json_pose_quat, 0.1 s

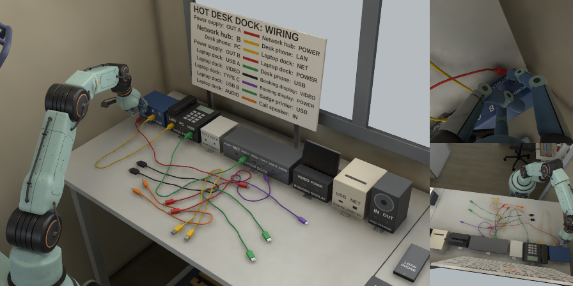R 625 285 47, 36 18 -92, 82 41 40, 29, tips 0 29 102, 17 10 147, -16 10 147. Base. Camera -498 -1188 1179, 59 56 -58, 65 -76 -7
{"arm": {"position": [0.625, 0.285, 0.047], "rotation": [0.106, 0.515, 0.833, 0.173], "gripper": 0.029, "thumb": [0.000, 0.029, 0.102], "index": [0.017, 0.010, 0.147], "middle": [-0.016, 0.010, 0.147]}, "base": [0.000, 0.000, 0.000]}

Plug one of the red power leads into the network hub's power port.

{"arm": {"position": [0.625, 0.285, 0.042], "rotation": [0.098, 0.524, 0.830, 0.163], "thumb": [0.000, 0.028, 0.102]}}
